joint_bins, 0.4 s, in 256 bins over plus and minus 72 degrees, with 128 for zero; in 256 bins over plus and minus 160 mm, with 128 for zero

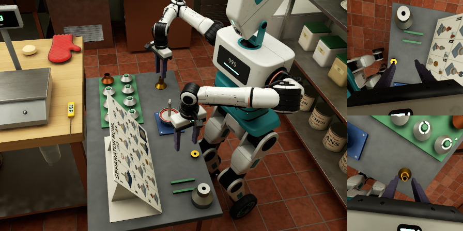R joints 139 87 -130 134 98 -95 44, 300 -347 966, 0 0 -100, 4 -100 0, 46. L joints 127 29 -124 93 -59 77 -42, 482 161 1021, 0 0 -100, 100 -5 0, 68. Torso joints 357. Base. Camera 967 785 1953, -40 -59 -70, -85 53 4

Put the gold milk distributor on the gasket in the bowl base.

123 129 126 129 123 132 128 92 128 128 128 128 128 128 128 136 128 128 128 128
